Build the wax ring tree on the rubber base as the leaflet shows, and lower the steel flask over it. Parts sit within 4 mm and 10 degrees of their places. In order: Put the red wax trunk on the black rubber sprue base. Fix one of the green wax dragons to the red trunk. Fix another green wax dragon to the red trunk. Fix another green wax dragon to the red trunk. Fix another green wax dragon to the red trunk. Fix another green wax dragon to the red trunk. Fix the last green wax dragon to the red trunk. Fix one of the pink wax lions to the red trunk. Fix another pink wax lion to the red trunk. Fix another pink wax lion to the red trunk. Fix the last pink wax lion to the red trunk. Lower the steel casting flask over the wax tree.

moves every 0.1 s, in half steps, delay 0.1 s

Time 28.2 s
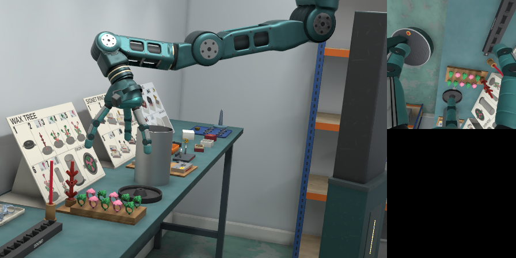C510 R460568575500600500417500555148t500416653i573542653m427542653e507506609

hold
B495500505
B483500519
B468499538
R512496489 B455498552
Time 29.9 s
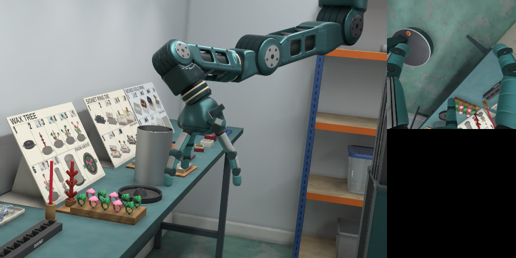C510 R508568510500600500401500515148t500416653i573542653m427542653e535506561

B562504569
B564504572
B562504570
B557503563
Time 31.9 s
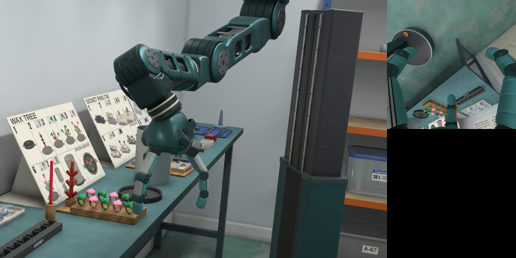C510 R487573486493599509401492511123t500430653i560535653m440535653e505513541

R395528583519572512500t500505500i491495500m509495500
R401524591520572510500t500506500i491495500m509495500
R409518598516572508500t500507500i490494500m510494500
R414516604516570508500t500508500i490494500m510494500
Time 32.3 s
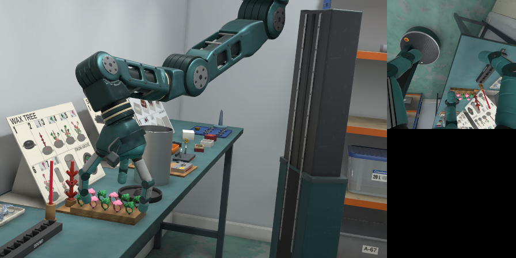C510 R464578506496597526422481560101t500437653i549529653m451528653e495523553

R417512608515570507500t500508500i490494500m510494500
R420508610513568506500t500508500i490494500m510494500
R422504614512566508500t500508500i490494500m510494500
R426502616509566508500t500508500i489494500m511494500
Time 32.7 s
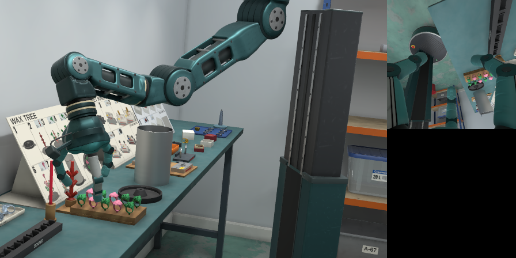C510 R446580531508594534464471588076t500447653i537522653m463521653e487530567

R431500620506566509500t500510500i489494500m511494500
R434498622505566510500t500512500i489494500m511494500
R438496624504566512500t500512500i490494500m510494500
R441496626500566514500t500513500i495497500m505497500
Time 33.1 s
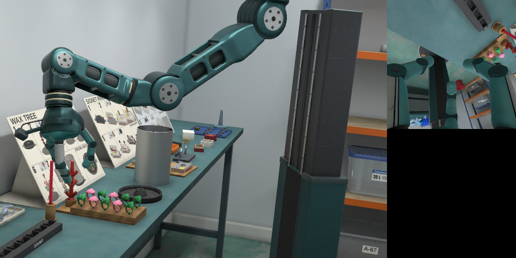C510 R431579557518593531514467593048t500460653i525514653m475514653e482535583

R447496628496566517500t500513499i496498499m504498499
R450498630496568517500t500504499i497498499m503498499
R457500631495568518500t500508497i487492494m513492494
R464502634494566520500t500502500i499500500m501500500
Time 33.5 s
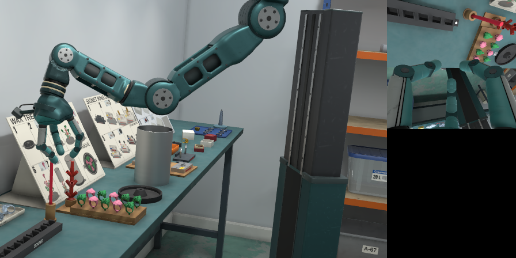C510 R420579585519597517562475574031t500471652i519511651m481511651e481541600

R473508635494564520500t500503501
R479512636494562520500t500501502
R490518634494560520500t500506498i492496497m507496497
R499522628494554520500t500502500i501501500m498501500
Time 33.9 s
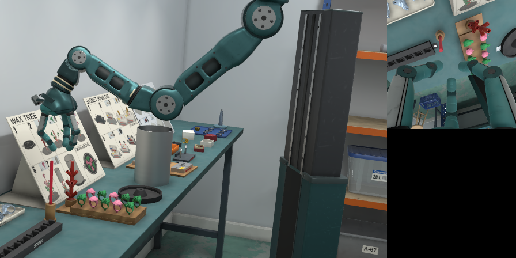C510 R415581611510599505590488542031t500474653i520512652m480511652e485546611

R506526606496544517500
R511526583498534511500m495503502
R509524553498522506500
R505520529501512503500
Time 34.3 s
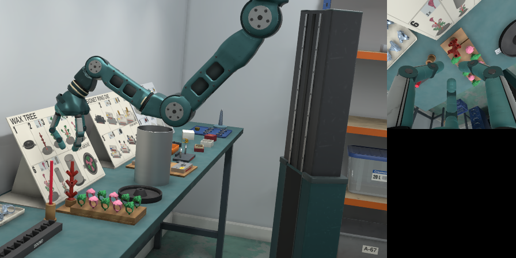C510 R416587633501600500599499512031t500476652i520512652m479512652e493551621

R502512511
R501504503
hold
hold
R500512500
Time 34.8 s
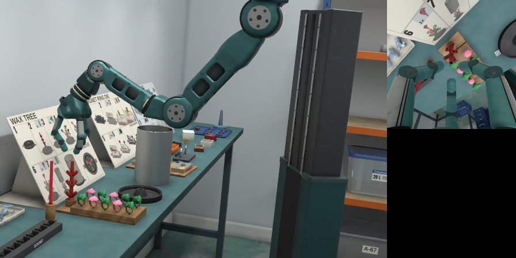C510 R416589635500600500600500508032t500476652i521512652m479512652e494553623

R500524500
R500536500
R498542499
R500544500
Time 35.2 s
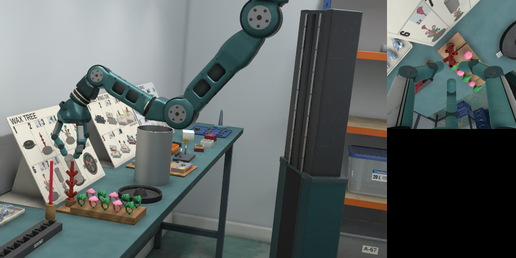C510 R416595635501600500600499509032t500476652i521512652m479512652e496554622

R500542500
R500534500
R501524498
R501512498
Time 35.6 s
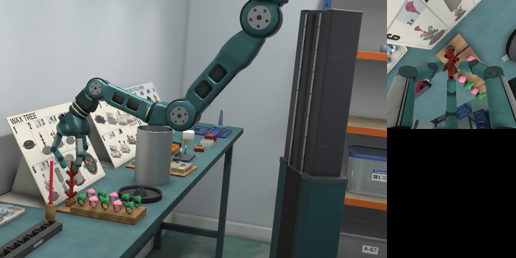C510 R416602635501600500600499509032t500476652i521512652m479512652e497554622

hold
R500500500
hold
Rt500503500i499499501m502499500
Rt500508500i494496501m507496500
Rt500512500i490494500m510494500
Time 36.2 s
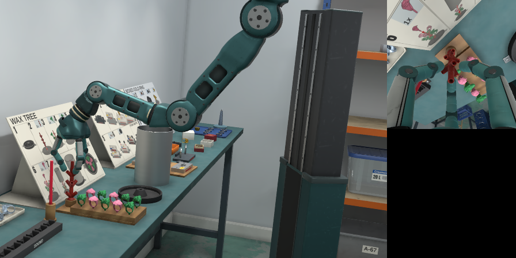C510 R416604635500600500600500509031t500476652i521512652m479512652e497555622

Rt500502499i497498499m502499499
Rt500505498i493496497m507496497
Rt500503500i496498500m504498500
Rt500503500i497498499m503498499
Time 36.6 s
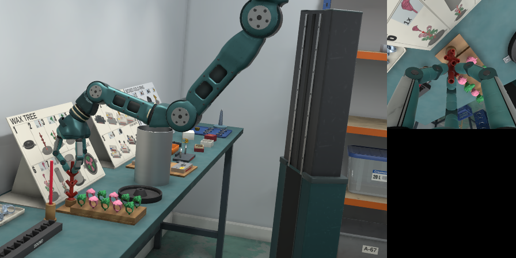C510 R416604635500600500600500509013t500485651i513507651m487507651e497555622

Rt500504498i495497497m505497497
Rt500507496i491495494m509495494
hold
R500498500m508495496
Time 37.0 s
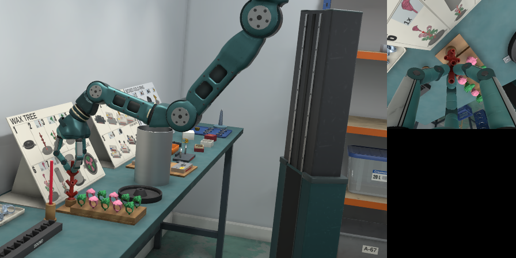C510 R416604635500600500600500509008t500488651i511506651m489506651e497555622

R500484500
R500468500
R502460504502500501500
R507460512
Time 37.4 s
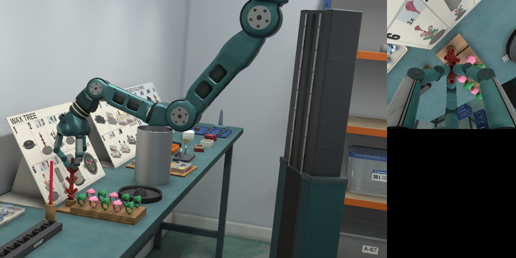C510 R416601635500600500600500509007t500488651i510506651m490506651e497554622

R521468535503500502500
R539474558503498502500
R564486574502498501500
R585494585500498500500
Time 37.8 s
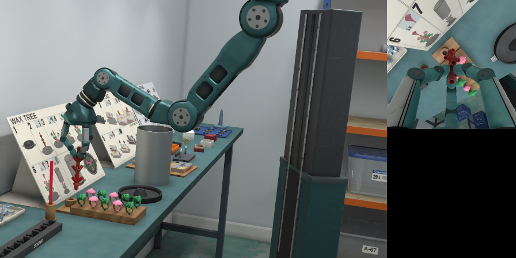C510 R422593645498600503600502509007t500488651i510506651m490506651e502557626

R601504583498498496500
R607510578496500495500
R607512573496500495500
R603510568
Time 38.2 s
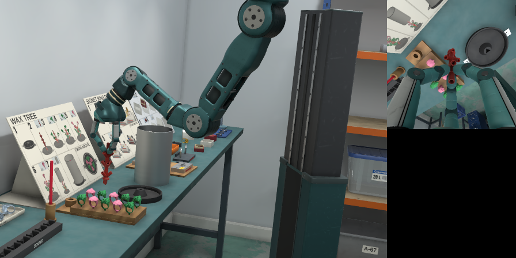C510 R444594663499600501600501510007t500488651i510506651m490506651e515562632

R591508558498502499500
R572510546500504500500
R549512531
R527512517
